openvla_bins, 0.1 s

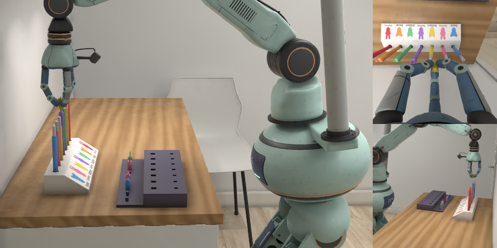R -326 -60 1532, -2 97 25, -43 22 -88, 7, tips 0 -11 146, 10 5 146, -10 6 147. Base. Camera 558, 2 -97 -26

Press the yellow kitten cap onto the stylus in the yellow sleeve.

126 130 130 128 128 128 0 128 128 128 128 128 128 128 128 128 128 128 128
